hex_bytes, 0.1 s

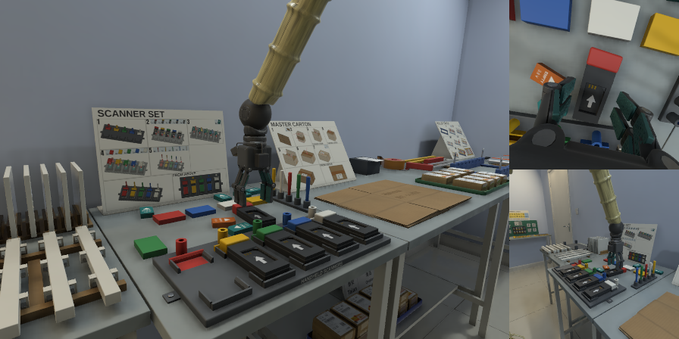R 3 234 802, 0 100 -1, 86 0 51, 72. Base. Camera 297, 0 19 98, 100 -2 0

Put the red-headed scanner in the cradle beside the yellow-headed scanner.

8037F98188008008005C5800800800
